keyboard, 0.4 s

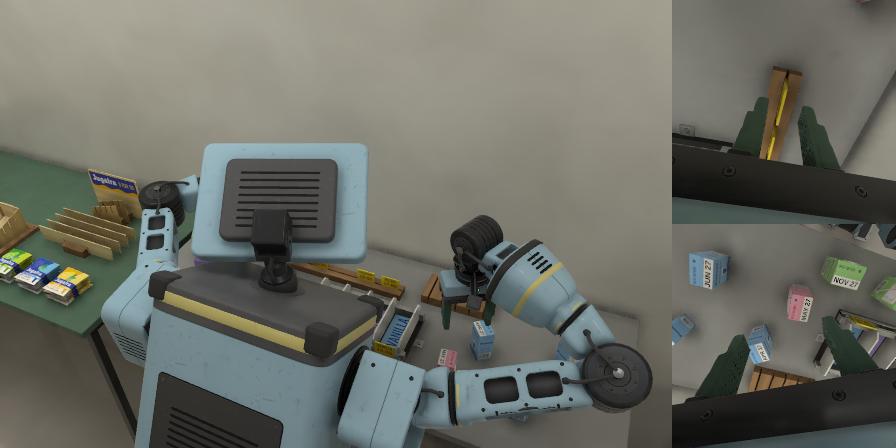R 220 870 810, 0 100 0, -100 0 -8, 72. L -174 1003 1268, 0 100 0, 44 0 90, 30. Base. Camera 1104, -3 61 80, 100 5 0

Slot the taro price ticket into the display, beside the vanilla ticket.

L> d6 f7 s1
